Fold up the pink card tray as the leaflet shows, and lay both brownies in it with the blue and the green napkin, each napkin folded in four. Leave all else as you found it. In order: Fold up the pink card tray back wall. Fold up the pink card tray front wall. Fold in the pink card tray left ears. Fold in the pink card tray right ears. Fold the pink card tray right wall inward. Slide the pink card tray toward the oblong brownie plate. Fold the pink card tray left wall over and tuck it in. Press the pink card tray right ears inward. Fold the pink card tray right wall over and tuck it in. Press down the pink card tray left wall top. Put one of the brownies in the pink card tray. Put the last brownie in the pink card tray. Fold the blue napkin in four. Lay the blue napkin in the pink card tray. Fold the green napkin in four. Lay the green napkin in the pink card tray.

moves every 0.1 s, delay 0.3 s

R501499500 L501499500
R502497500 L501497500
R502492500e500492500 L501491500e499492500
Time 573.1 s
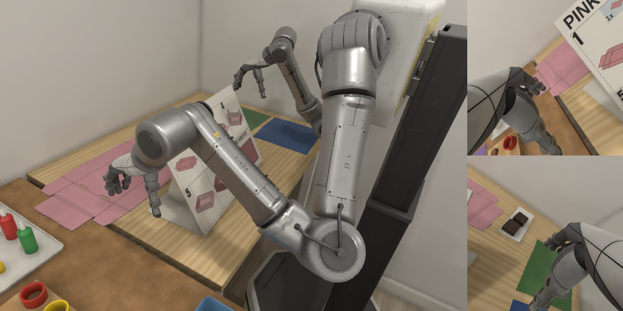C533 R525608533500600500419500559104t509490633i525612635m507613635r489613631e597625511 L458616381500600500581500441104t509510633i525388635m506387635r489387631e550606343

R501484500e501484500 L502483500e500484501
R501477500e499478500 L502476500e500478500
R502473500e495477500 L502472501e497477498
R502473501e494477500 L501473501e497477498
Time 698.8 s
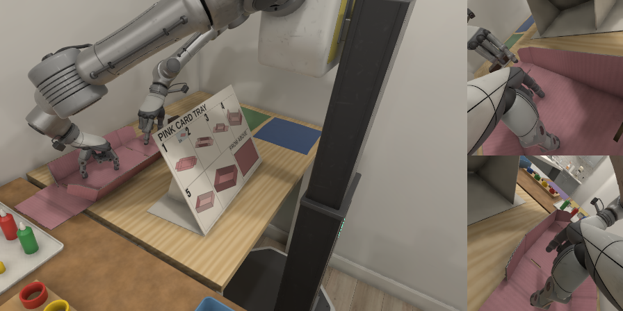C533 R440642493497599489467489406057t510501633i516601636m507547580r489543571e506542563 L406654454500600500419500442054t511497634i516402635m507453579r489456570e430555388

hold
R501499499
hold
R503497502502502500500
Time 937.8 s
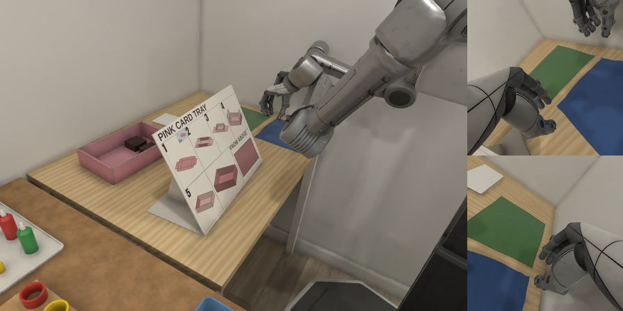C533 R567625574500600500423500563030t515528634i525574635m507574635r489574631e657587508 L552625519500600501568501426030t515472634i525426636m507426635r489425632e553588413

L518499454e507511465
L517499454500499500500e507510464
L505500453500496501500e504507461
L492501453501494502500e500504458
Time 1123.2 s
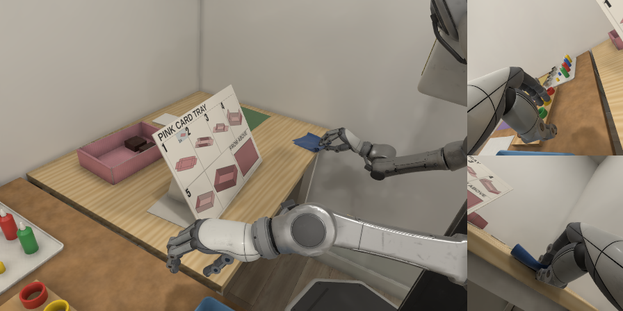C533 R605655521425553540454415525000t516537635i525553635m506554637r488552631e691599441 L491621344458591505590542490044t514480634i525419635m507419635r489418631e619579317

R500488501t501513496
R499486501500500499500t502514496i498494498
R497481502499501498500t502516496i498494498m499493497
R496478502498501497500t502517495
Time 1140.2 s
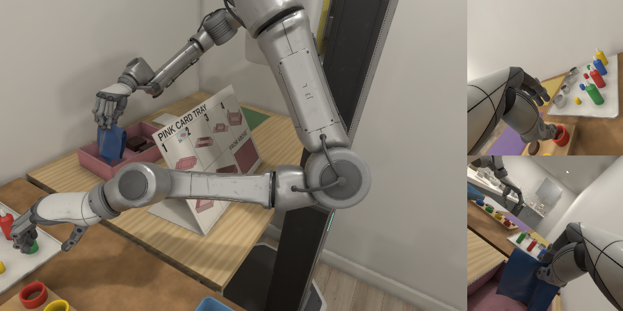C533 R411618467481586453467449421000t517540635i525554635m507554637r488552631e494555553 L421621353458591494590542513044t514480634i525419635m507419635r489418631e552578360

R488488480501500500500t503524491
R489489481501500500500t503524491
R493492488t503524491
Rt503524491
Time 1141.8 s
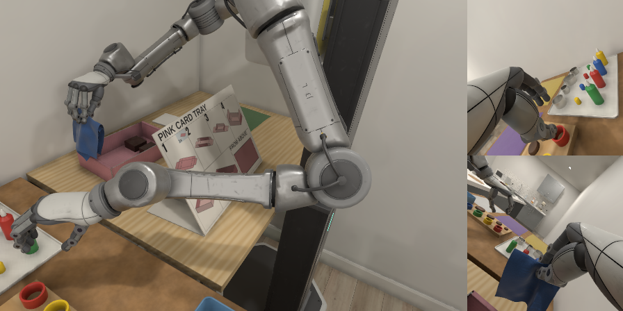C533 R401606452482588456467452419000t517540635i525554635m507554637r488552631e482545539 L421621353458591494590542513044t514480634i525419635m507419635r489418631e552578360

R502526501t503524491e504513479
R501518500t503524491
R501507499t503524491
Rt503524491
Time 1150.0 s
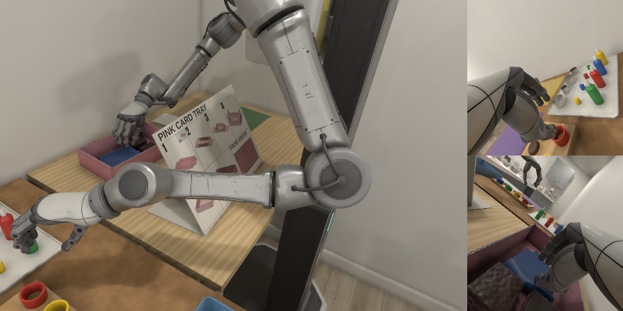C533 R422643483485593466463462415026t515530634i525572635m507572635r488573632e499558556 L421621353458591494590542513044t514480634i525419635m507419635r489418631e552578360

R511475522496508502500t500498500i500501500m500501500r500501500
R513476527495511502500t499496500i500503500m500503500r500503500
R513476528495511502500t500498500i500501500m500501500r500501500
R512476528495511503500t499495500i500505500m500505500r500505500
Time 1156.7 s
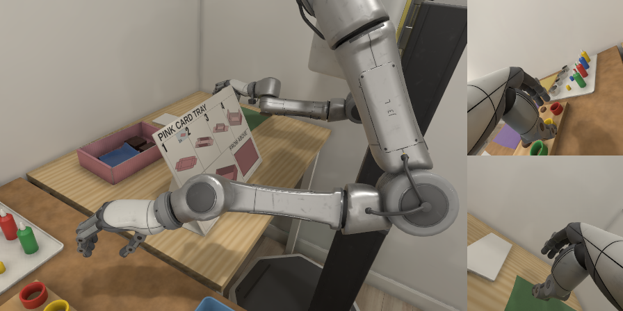C533 R503631558452582530431443544059t512513634i525588635m507589635r488589632e625601498 L452621351458591498591542504044t514480634i525419635m507419635r489418631e583578345

B439488479
B444488480
B450489483
B458491486
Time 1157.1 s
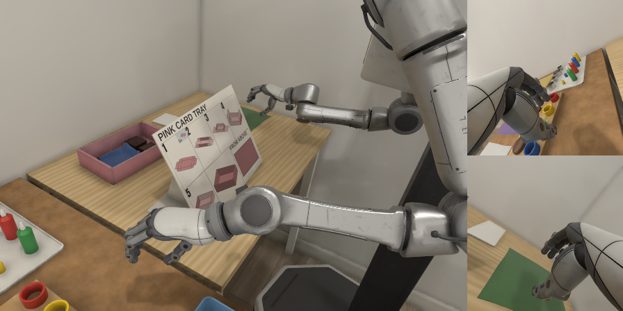C533 R540631550453582534434442549059t512513634i525588635m507589635r488589632e656601482 L474620348458591501591542498044t514480634i525419635m507419635r489418631e603579333

B467493488
B477495491
B486497495
hold
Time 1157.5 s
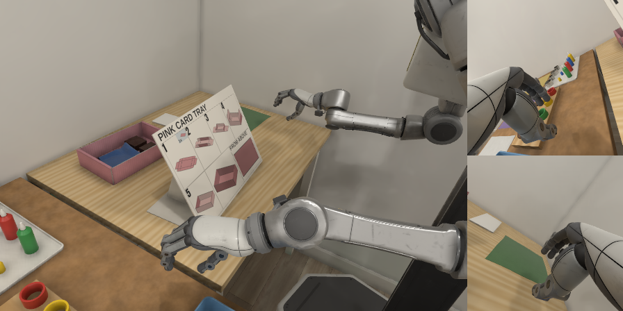C533 R565631543455582536437442552059t512513634i525588635m507589635r488589632e678601469 L490620344458591503590542493044t514480634i525419635m507419635r489418631e618579323

hold
hold
hold
hold
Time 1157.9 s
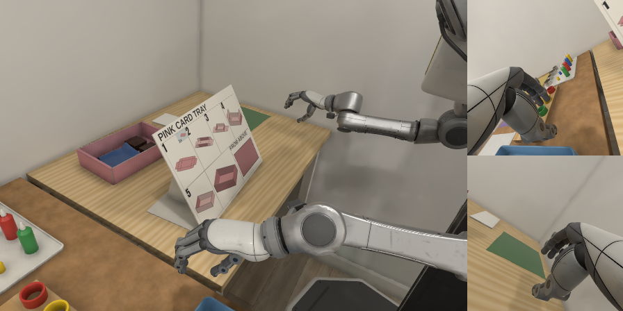C533 R574631541456582537438442553059t512513634i525588635m507589635r488589632e685601465 L494620343458591504590542491044t514480634i525419635m507419635r489418631e622579319

hold
hold
hold
hold
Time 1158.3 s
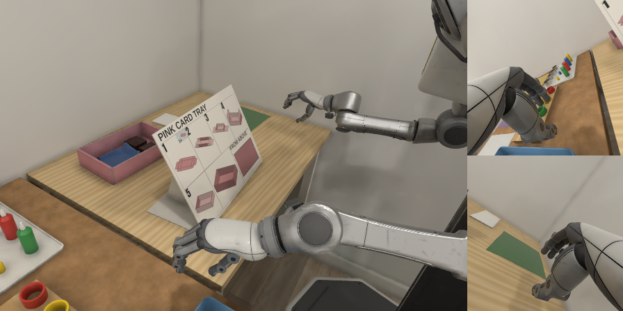C533 R573631541456582537438443553059t512513634i525588635m507589635r488589632e685601465 L494621344458591504590542491044t514480634i525419635m507419635r489418631e622579319

R491502507497501497500t500503500i500497500m500497500r500497500 L512501510500504502500
R481505514495501494500t501506499m500499500r500494500 L524502520501507504500i500499500
R476505517493501492500t501517498i500492500m500496500 L530503525501508504500
R477506518493501492500t500502500i500498500m500498500r500499500 L529503526502509504500t500501500m500499500r500499500
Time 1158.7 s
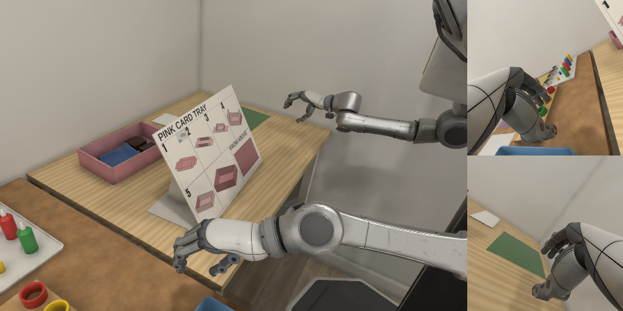C533 R573631541456582537438443553059t512513634i525588635m507589635r488589632e685601465 L494621344458591504590542491044t514480634i525419635m507419635r489418631e622578319

R477505517493502493500t500500501i500497500m500495500r500497500 L528503525502509504500
R476505516494502493500t500499501i500496500m500495500r500495500 L528504523502509504500
R476505515494501492500t501503500i500495500m500495500r500494500 L528504523502509504500
R476505516493501492500t501504500i500495500m500495500r500494499 L528504523502509504500
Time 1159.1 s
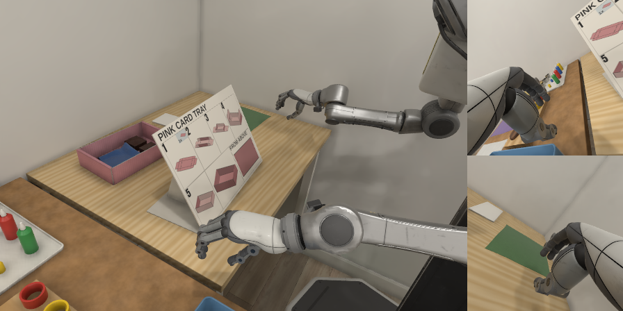C533 R564634547465589530433454559043t514524633i525582635m507585635r488584632e677600481 L504622353454588510586547482045t514480634i525418635m507419635r489418631e632576323

R477505517493502492500t501504500i500495500m500495500r500495500e468487528 L529504524502509504500
R477505516494502493500t501504500i500496500m500495500e467486525 L529504524501509504500
R480506515494501494500t500506499i500497500m500499500 L529504524501509504500
R482508513495500494500t501515496i499492498m500496499 L528504524502510504500
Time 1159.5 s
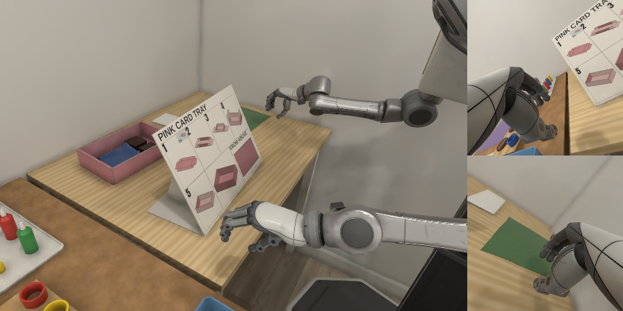C533 R554637554476595522430467564038t514524634i525578635m507579635r488578632e665596493 L516623364450585518580553473046t514480634i525418635m507418635r489417631e641573327

R483509512495500494500t500499500i500499500m499500500 L527504526503511504500
R483509512495500494500t499495501i500502500m500499500 L524504528504511504500
R483509512495500495500i501504501 L523505530504511503500
R483509512495500495500 L523505530504512503500
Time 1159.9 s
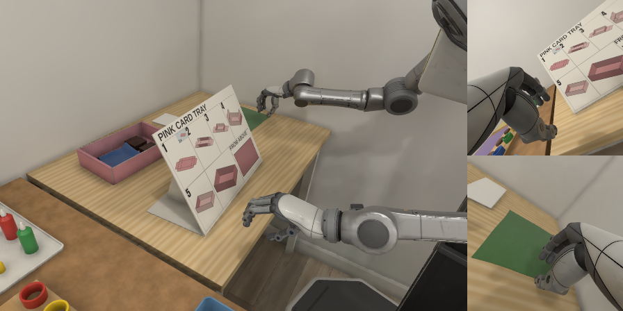C533 R546641561486598514429480567025t516532633i524571635m507575635r488575632e651591502 L527625374448582525573558463046t514480634i525418635m507418635r489417631e649569330

R483509512495500495500 L523505530503512503500
R483508512495500495500 L523505530503512503500
R488508509497500496500 L523505531504512503500
R493507505499500498500 L523504531504512503500
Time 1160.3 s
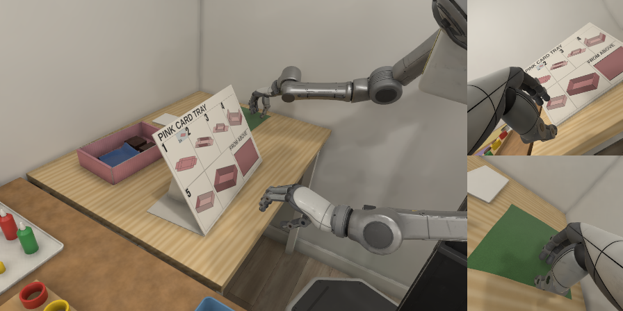C533 R539646566494600506428491569030t515528634i525573635m507574635r488575632e638584507 L537627387448577537563564456046t514480634i525418635m507418635r489417631e650567330

R495507503499500499500 L524505530504512503500
R495506504 L523504530504512504500
R495507504499500499500 L523505530503512503500
R496507503 L521504528503511503500
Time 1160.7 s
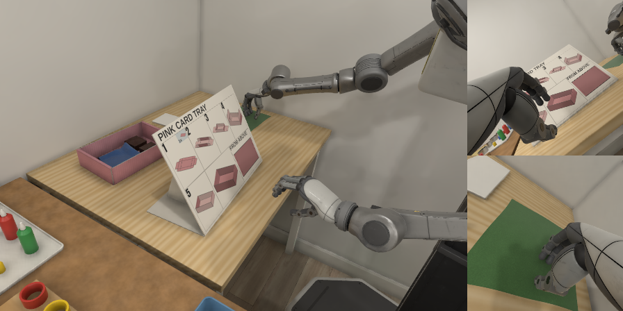C533 R534650569499600501427499569030t515527634i525574635m507574635r488575632e625575509 L546628399451573548553568450046t514480634i525418635m507418635r489417631e649568329

R497503502 L513503518502507502500
hold
L502500500
hold
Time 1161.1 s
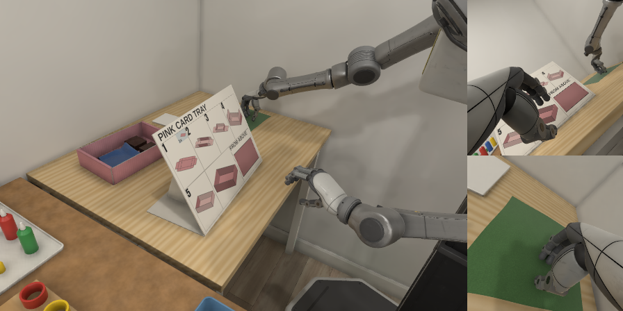C533 R531653571501600499427501569030t515527634i525574635m507574635r488574632e616569509 L555630413456568558541573445046t514480634i525418635m507418635r489417631e646570328

hold
hold
R501499499 L499500499
hold
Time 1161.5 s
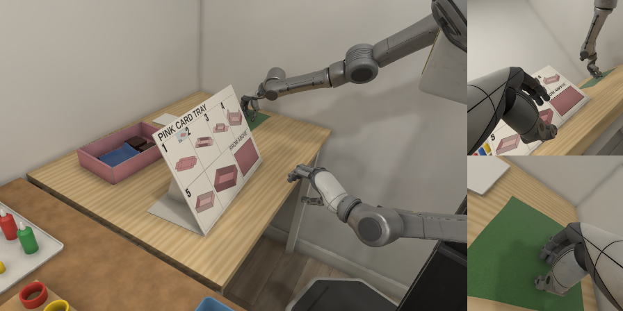C533 R531654571501600499427501569030t515527634i525574635m507574635r488574632e615568509 L558630416457567561538574445046t514480634i525418635m507418635r489417631e645571328

hold
R502498499
hold
hold
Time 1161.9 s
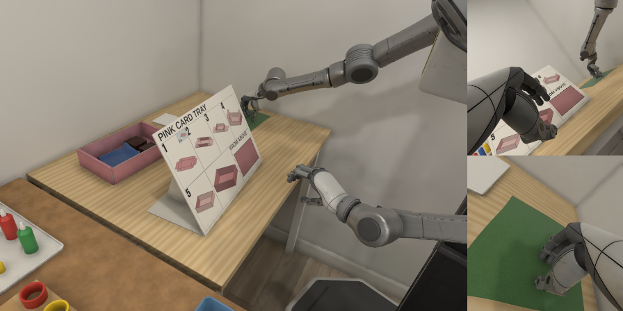C533 R531654571501600499427501569030t515527634i525574635m507574635r488574632e615568508 L557630416458567561538574445046t514480634i525418635m507418635r489417631e645571328

R501499499 L504501505501502500500e498503503
R501500499 L507503511501504500500
R501501499 L508503514501505501500
R501501499 L508503513501505501500
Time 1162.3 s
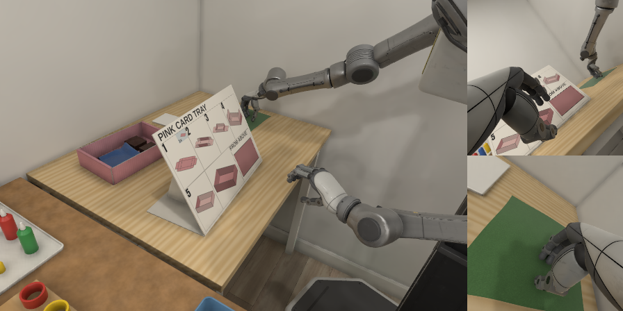C533 R531654571501600499427501569030t515527634i525574635m507574635r488574632e615569509 L557630416458567561538574445046t514480634i525418635m507418635r489417631e645571328

R505501495 L508503513502505501500
R511501492 L508504513502504501500
R519501488 L509504513501504500500
R524501485 L509503514501505500500
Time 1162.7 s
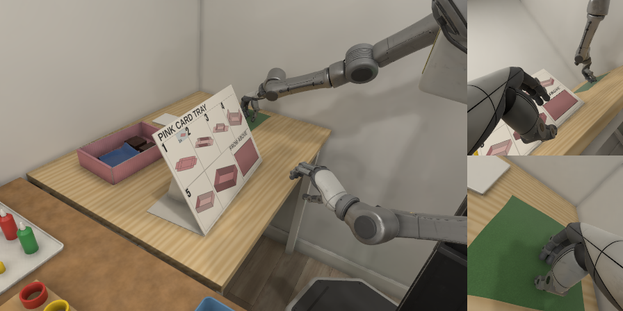C533 R531654571501600499427501569030t515527634i525573635m507574635r488574632e614568508 L560632421461566564534575444046t514480634i525418635m507418635r489417631e643573328

R526501483 L508503514501505501500
R525501483i499500500 L508503513502505501500
R525500483500499499500 L508503513502505501500
R525500483i499499500 L507503513501504501500
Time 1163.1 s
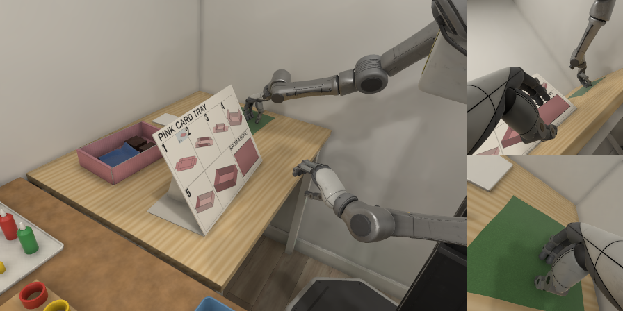C533 R537654567500600499427501569030t515527634i525574635m507574635r488574632e628578508 L564633427465564568530577443046t514480634i525418635m507418635r489417631e640575329

R524501483499499500500i500499500 L508504513501504500500
R524501483e530513494 L509503513501505500500
R525500483 L508503513501505501500
R524500484 L507503513501504501500
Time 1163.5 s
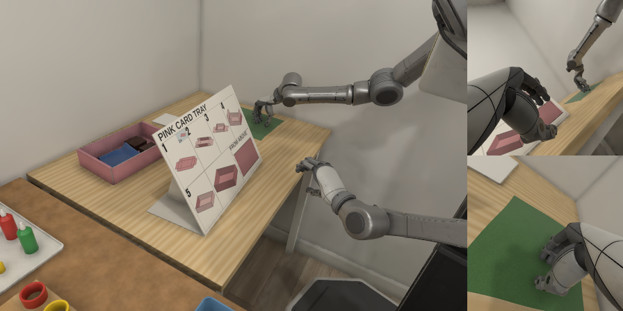C533 R547654560501600500427501568031t515527634i524574635m507574635r488574632e642586505 L567635433468562572525578443046t514480634i525418635m507418635r489417631e636578330

R515500489500499499500 L505502508501503500500
hold
hold
Ri501499500
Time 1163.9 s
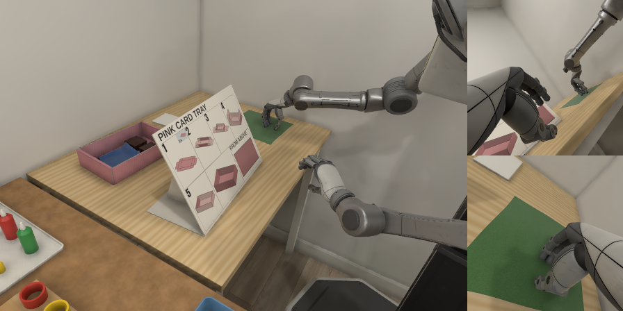C533 R556654553500600499426501568030t515527634i524574635m507574635r488574632e654592501 L570637439472561575520580443046t514480634i525418635m507418635r489417631e633581332

R502500498i501500500 L501500500
R507501494 L504501505501501500500
R513501490500499501500 L506503511502502500500
R519501487500498501500 L507504513502503501500
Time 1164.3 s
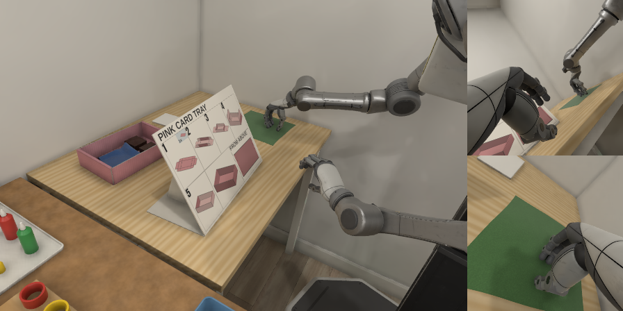C533 R557654552501600500426501567030t515527634i525573635m507574635r488574632e655592501 L571637440474560575520580443046t514480634i525418635m507418635r489417631e632581332

R522501485500498500500 L508504514501503501500
R524501484500498500500 L508505513501503501500
R524500484i499499500 L508505513502503500500
R524500484500498499500 L507504513502503500500
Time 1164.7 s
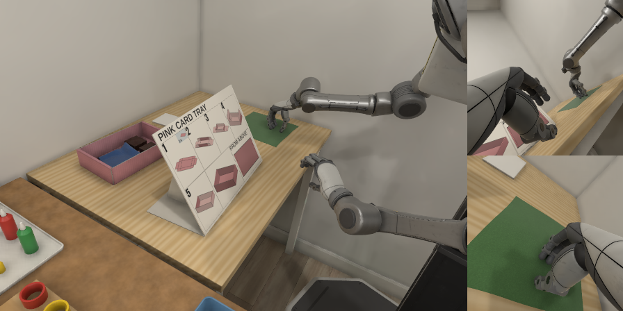C533 R562654549500600500425500566030t515527634i525574635m507574635r488574632e661594499 L573638443475559577518581444046t514480634i525418635m507418635r489417631e631583334

R523501483500498499500 L507504513501503500500
R524501483500498500500 L508504513501503501500
R524501483e527501493 L508505513501503501500
R524501484499498499500e526500494 L508505513502502500500
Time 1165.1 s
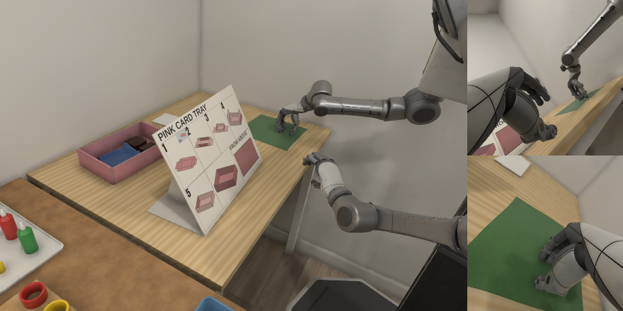C533 R571654543500600500423500564030t515527634i525574635m507574635r488574632e672596494 L576640449478557579515582445046t514480634i525418635m507418635r489417631e629586338

R523501486e523499493 L507504512502502500500
R515501490 L504502507501502500500
hold
R501501498500500500500 L500500499
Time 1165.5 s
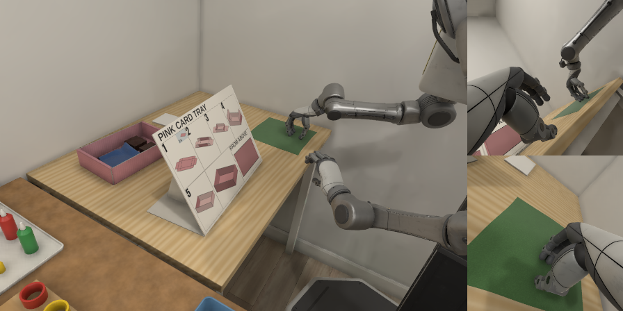C533 R581654536500600500422500562030t515528634i525574635m507574635r488574632e683597491 L579642455481555581513583446046t514480634i525418635m507418635r489417631e627589342

hold
Ri501500500
R502500498
R508501495
